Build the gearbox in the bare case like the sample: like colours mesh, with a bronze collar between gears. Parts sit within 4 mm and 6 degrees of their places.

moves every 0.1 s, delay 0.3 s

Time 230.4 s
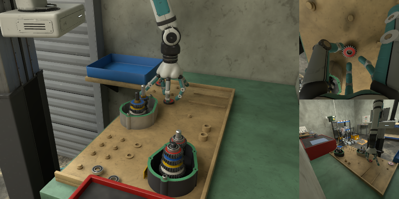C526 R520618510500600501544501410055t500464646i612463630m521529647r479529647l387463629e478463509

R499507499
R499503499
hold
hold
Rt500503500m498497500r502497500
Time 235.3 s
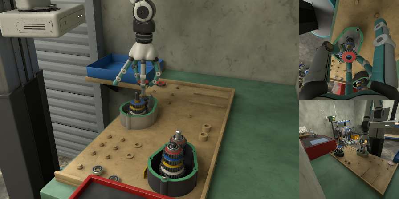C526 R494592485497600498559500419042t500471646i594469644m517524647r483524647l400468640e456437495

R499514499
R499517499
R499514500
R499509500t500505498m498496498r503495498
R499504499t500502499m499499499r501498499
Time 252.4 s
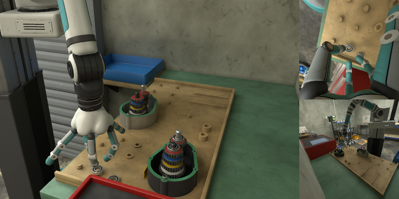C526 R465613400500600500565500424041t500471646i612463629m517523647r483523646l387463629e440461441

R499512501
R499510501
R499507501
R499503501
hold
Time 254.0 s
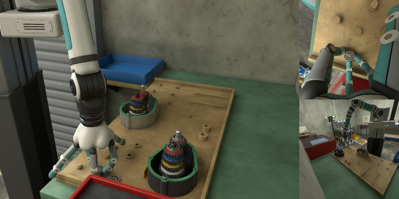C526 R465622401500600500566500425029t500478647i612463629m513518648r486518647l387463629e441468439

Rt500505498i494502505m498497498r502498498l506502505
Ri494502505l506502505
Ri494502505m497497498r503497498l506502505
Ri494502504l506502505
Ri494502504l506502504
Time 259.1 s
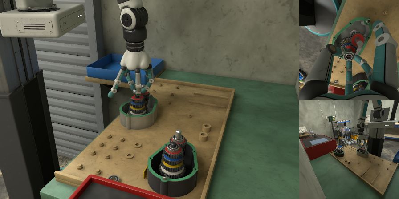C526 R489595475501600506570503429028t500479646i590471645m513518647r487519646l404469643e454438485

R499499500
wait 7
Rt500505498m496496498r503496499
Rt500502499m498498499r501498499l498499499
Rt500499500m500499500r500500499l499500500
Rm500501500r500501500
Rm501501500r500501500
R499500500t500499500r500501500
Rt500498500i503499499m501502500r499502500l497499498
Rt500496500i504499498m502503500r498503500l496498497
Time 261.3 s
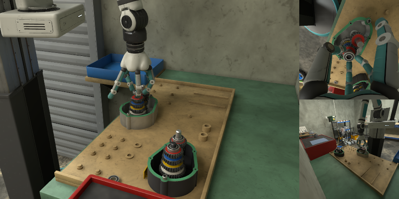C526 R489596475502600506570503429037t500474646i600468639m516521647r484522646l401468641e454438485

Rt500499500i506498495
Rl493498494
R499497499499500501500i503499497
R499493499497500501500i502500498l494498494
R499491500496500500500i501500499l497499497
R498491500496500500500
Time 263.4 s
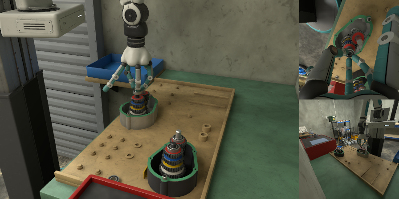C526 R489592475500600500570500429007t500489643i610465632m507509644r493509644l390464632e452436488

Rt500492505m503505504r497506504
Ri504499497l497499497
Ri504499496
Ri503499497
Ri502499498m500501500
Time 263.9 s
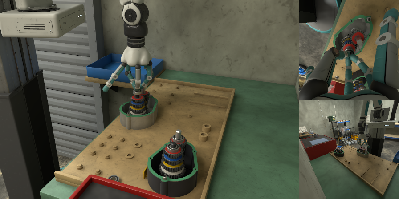C526 R489592475500600500570500429009t500487645i610464632m508510645r492510645l389464630e452436488

hold
hold
R499501500
R499504500
R499506500
R499507500
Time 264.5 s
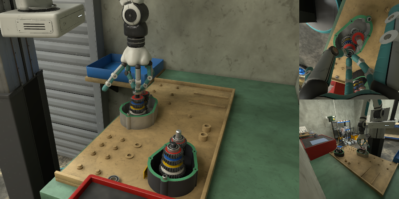C526 R489592475500600500570500429015t500484646i613463629m509512646r491512647l388463629e452436488

R499508500
R498510500m500501501
R498511500r501501500
R498512500t500500501
R497512500r501501501
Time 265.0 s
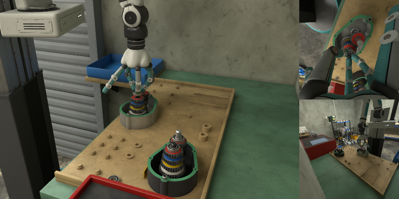C526 R489594475500600500570500429014t500485646i613463629m509512646r491512646l388463629e454437487

R497512500m501502502
R497512500
R497514501r499502502
R497517501m502503502
R496519501m502503503r498503503
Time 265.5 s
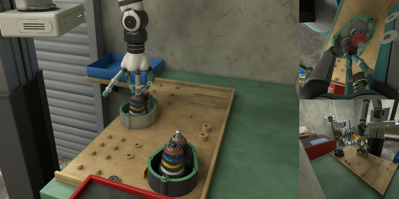C526 R489597475500600500570500429012t500485647i613463629m508511645r492511645l388463629e456439487

Rm502504503r498504503
Rt500499501
Rm502504504r497505504
hold
Rm503505504r496505504
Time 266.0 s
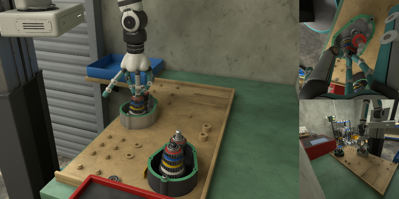C526 R489597475501600500570499429012t500485646i613463629m508511645r493511645l388463629e456439487

Rr496506504
R497512500m503505505r495506505
R498502500t500498501m504507505r495508505
R499493499t500494501m507510505r492511505
R500486499m507510504r492511504
R499485499t500499499m503504500r497503500
R498488500t500498499m501500497r500499497
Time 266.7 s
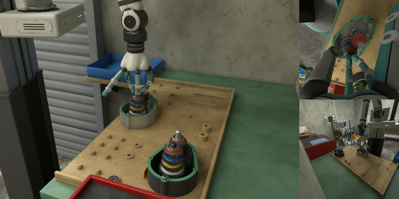C526 R489596475500600500570500429021t500482647i613463629m511516649r489516649l388463629e455438487

R499493500t500495500m501500497r500500497
Rt500495500r499501498
R499499500m501501499
hold
hold
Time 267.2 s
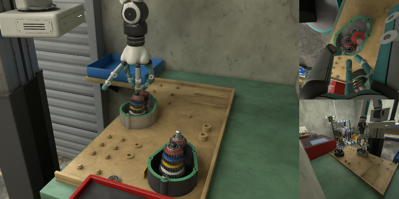C526 R489591475500600500570500429032t500476647i613463629m514520647r486520647l388463629e451435489

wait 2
R499492498t500498500m501502500r499501500
R498485494500499500500t500496500m502503500r498503500
R496487481500496500500
R494495467500493500500r499502500
R493502457500491500500
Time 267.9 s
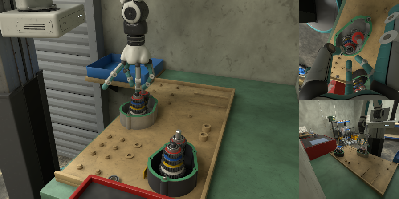C526 R489589474500600500570500429035t500474647i613463629m515521646r485521647l388463629e449433489

R492506452500490500500
R491508451500490500500
R491509451500490500500
R491509452499490500500
R491509452499491500500
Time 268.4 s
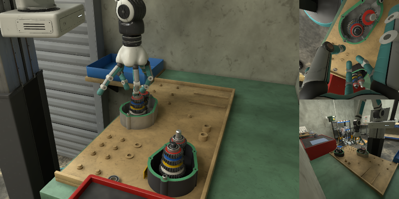C526 R486588454500600501580501440041t500471647i613463629m517523647r483523647l388463629e447436477

R491509452499491500500
R491510452499490499500
R491510452499490500500
R492509452499490500500
R492508453500490500500
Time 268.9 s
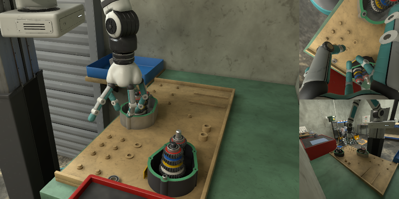C526 R482594427500600501590500456041t500471647i613463629m517523647r483523647l388463629e445444461

R491509454500491500500
R492511457499491500500
R493513464499492500500
R496514477499495500500
R498514490
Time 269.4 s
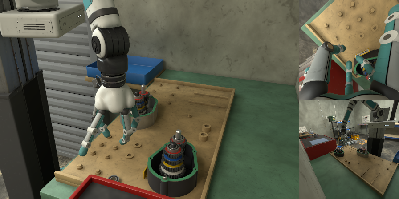C526 R478599400500600501596500473041t500471647i613463629m517523647r483523647l388463629e442456447

R499510498
R499505501
R499501501
R499500501
hold
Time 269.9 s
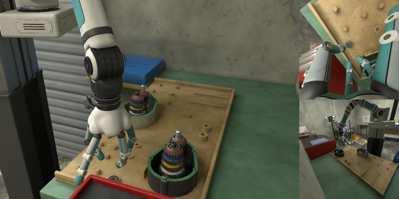C526 R477607391500600501598500480041t500471647i613463629m517523647r483523647l388463629e443463443

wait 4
R499499502
hold
R499498502
hold
hold
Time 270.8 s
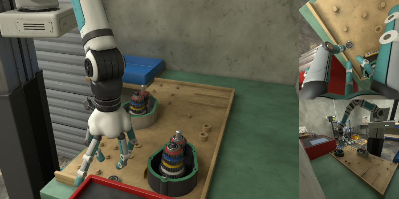C526 R477607392500600500598500480041t500471647i613463629m517523647r483523647l388463629e443463443

R499507501
R499515501
R499519501
R499518501
R499518501
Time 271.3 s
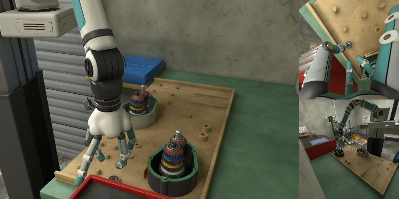C526 R477609392500600500598500480041t500471647i613463629m517523647r483523647l388463629e444465442

R499517501
R499515501
R499513501
R499510501
R499506501
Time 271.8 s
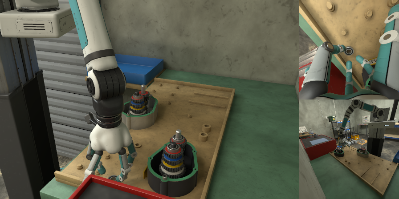C526 R477620392500600500598500480041t500471647i613463629m517523647r483523647l388463629e445473439

R499502501
Rt500502500m499499500r501499500
Rt500505500m497496500r502496500
hold
Rt500505500m497496500r502496500
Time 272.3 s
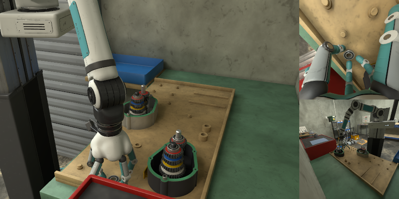C526 R477623392500600500598500480040t500472646i613463629m517523646r484523646l388463629e446475438

Rt500505500m497496500r503496500
Rt500505500m497496500
Rt500503500m499498500r503496500
Rt500502499m499498499r501499499
Rt500506496i498501502m497496497r503496497l503501503
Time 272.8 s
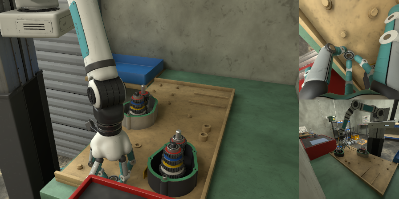C526 R477623392500600500598500480030t500477647i613463629m513519647r486518647l388463629e446475438

Rt500507496i494502506m496495497l506502505
Rt500507497r504495498
Ri493502506l506502505
Ri493502506l506502505
Rr503496498l506502504
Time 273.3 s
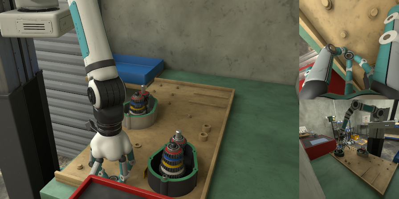C526 R477623392500600500598500480027t500478646i610464632m513518646r487517646l391465632e446476438

Ri496502503l506502504
R499500501l506502504
R499493501i497501502l507502504
R500485504
R502477514i497501502l507502504
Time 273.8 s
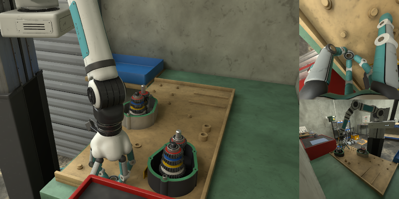C526 R477623392500600500598500480027t500478646i601467639m513518646r487517646l400467639e446475438

R504474527
R507473538l505502503
R508475545
R509476547
R508477547501501499500
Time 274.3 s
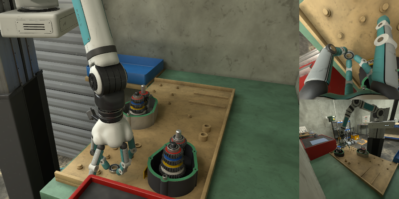C526 R478614400500600500598500480027t500478646i598468641m513518646r487517646l408470644e447463445

R508477547
R508477548
R509476547
R509477547500501500500
R508478547
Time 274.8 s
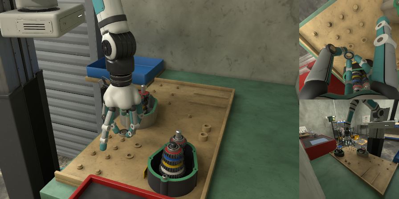C526 R483601425501600500598499479027t500478646i598469641m513518646r487517646l410471645e449447461

R508480548
R509483549
R509486550501501500500
R509487550
R509488549
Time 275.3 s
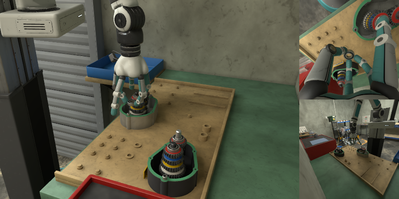C526 R488590451501600499597499478027t500478646i598469641m513518646r487517646l411471645e448436479

R508491547
R507495542501501500500
R506501529
R503508516
R500508506
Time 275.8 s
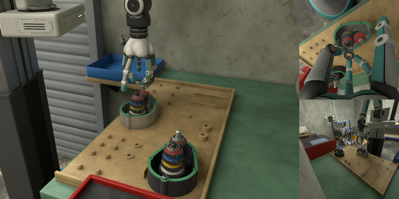C526 R493584478501600500597499477027t500478646i598469641m513518646r487517646l411471645e448431494

R499505501
R499502499
R499501499
hold
hold
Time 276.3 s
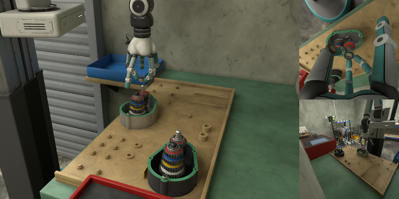C526 R494587485500600500597500476027t500478646i598469641m513518646r487517646l411471645e451433495

hold
hold
hold
R499499498
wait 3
R500503500
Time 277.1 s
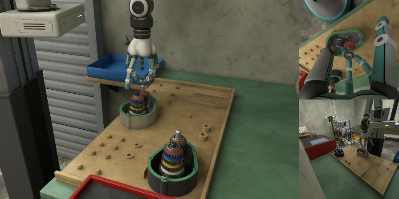C526 R494587485501600500597500476027t500478646i598469641m513518646r487517646l411471645e451433495

R500506501499500501500
R500507501
R499506500
R499505499
R499505499
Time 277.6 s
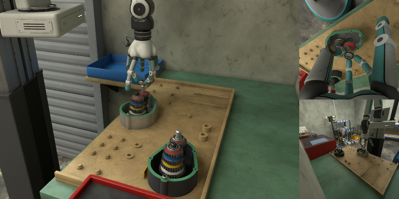C526 R494590485499600499597500476027t500478646i598469641m513518646r487517646l411471645e453435495

R499505499
R499504500
hold
hold
hold
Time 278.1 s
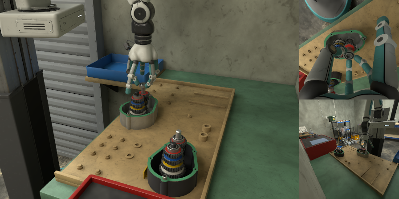C526 R495593485500600499597500476027t500478646i598469641m513518646r487517646l411471645e455436494

R499499499
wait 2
R499500500
R499499500
Ri499500500r504495497
hold
Ri499500501
Rt500504498i499500501m497497498r503497498
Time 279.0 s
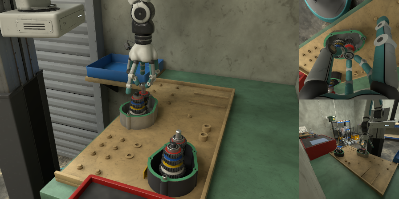C526 R495592485500600499597500476027t500478647i596469642m513518646r487517646l411471645e455436495

R499500499t500501500i499500500m499499500r501499500
R498501499t500499500i499500500m500501500r499500500
Ri501500499m501501500r499501500
Rt500499500
Rm501501500r499501500
Rt500496500m502503500r498503500
